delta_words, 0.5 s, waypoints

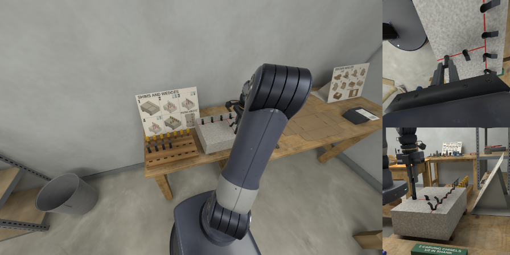R 268 528 513, -1 100 1, -26 -1 97, 14. Base. Camera 699, 0 74 68, 100 0 0

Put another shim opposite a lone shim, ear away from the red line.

R left 1 down 62 near 1 tipaway 0 close 14 B500500500
